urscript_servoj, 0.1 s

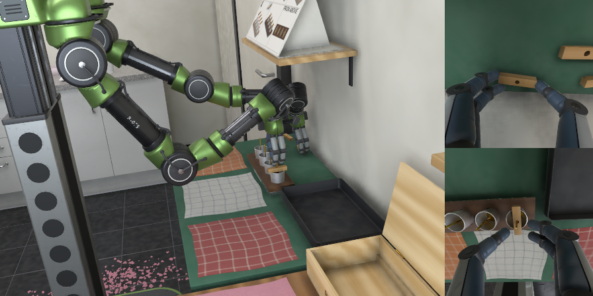R joints -6 26 96 45 -111 113, 588 -97 113, 2 2 -100, 5 -100 -2, 29, tips 0 -24 146, 12 22 147, -12 22 147. L joints -9 52 33 -41 -85 -77, 763 184 19, 12 0 -99, 4 100 0, 53, tips 0 35 145, 12 -39 147, -12 -30 146. Torso joints 568. Base. Camera 259 -1405 695, 12 92 -37, 98 -16 -10
servoj([-0.0978, 0.4457, 1.6838, 0.7769, -1.9417, 1.9710]) # right
rq_move(197) # right
set_thumb([0.000, -0.024, 0.146]) # right
set_index([0.012, 0.022, 0.147]) # right
set_middle([-0.012, 0.022, 0.147]) # right
servoj([-0.1617, 0.9119, 0.5712, -0.7110, -1.4835, -1.3431]) # left
rq_move(148) # left
set_thumb([0.000, 0.035, 0.145]) # left
set_index([0.012, -0.039, 0.147]) # left
set_middle([-0.012, -0.030, 0.146]) # left
set_torso([0.568])
set_base([0.000, 0.000, 0.0000])

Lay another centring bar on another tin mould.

servoj([-0.0944, 0.3443, 1.8865, 0.7580, -1.9456, 1.9552]) # right
set_index([0.012, 0.022, 0.146]) # right
servoj([-0.1658, 0.8980, 0.6077, -0.7171, -1.5042, -1.3542]) # left
rq_move(178) # left
set_thumb([0.000, 0.030, 0.144]) # left
set_index([0.012, -0.030, 0.146]) # left
set_base([0.000, 0.000, -0.0003])
